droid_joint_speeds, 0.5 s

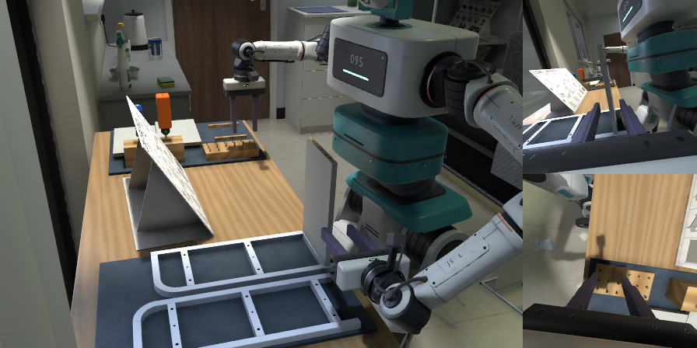R joints 116 124 -114 124 -103 96 -78, 211 -513 111, 0 0 -100, 99 -17 0, 58. L joints 73 73 -120 93 -2 75 42, 302 205 136, -16 -98 -8, -99 16 -2, 45. Torso joints 354. Base. Camera 797 914 675, -37 -82 -43, -91 41 0

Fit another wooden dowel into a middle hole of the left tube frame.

[-0.02, 0.00, -0.06, -0.02, -0.04, -0.08, 0.00, 0.86, 0.00, 0.00, 0.00, 0.00, 0.00, 0.00, 0.00, 0.65, 0.000, 0.000, 0.000, 0.000]
